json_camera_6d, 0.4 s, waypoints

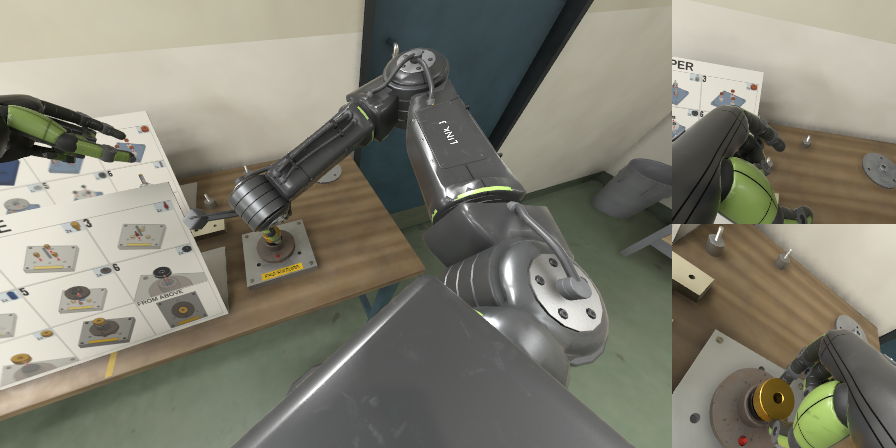R -149 18 533, 0 63 78, -26 -75 61, 18, tips 8 23 123, 15 69 125, 7 44 63, -10 42 57, -22 41 52. L -325 -120 335, 57 8 82, 63 60 -49, 40, tips 15 -9 124, 15 -85 125, 6 -43 74, -10 -40 66, -22 -39 59. Base. Head -39 51. Camera 1421, 0 -63 -78
{"right": {"position": [-0.149, 0.018, 0.533], "rotation": [-0.967, 0.197, -0.162, -0.255, -0.750, 0.610], "gripper": 0.018, "thumb": [0.008, 0.023, 0.123], "index": [0.015, 0.069, 0.125], "middle": [0.007, 0.044, 0.063], "ring": [-0.010, 0.042, 0.057], "little": [-0.022, 0.041, 0.052]}, "left": {"position": [-0.325, -0.120, 0.335], "rotation": [0.531, -0.795, -0.292, 0.631, 0.601, -0.490], "gripper": 0.040, "thumb": [0.015, -0.009, 0.124], "index": [0.015, -0.085, 0.125], "middle": [0.006, -0.043, 0.074], "ring": [-0.010, -0.040, 0.066], "little": [-0.022, -0.039, 0.059]}, "base": [0.000, 0.000, 0.000], "head": [-0.676, 0.887]}

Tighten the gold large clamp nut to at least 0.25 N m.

{"right": {"position": [-0.153, 0.012, 0.526], "rotation": [-0.967, 0.177, -0.184, -0.254, -0.748, 0.613], "gripper": 0.039, "thumb": [0.012, 0.004, 0.123], "index": [0.015, 0.089, 0.125], "middle": [0.007, 0.044, 0.068], "ring": [-0.009, 0.040, 0.060], "little": [-0.022, 0.041, 0.054]}, "left": {"position": [-0.327, -0.120, 0.335], "rotation": [0.531, -0.796, -0.292, 0.631, 0.601, -0.491], "gripper": 0.040, "thumb": [0.015, -0.010, 0.124], "index": [0.015, -0.085, 0.125], "middle": [0.006, -0.044, 0.073], "ring": [-0.010, -0.040, 0.066], "little": [-0.021, -0.040, 0.059]}, "base": [0.000, 0.000, 0.000], "head": [-0.674, 0.886]}
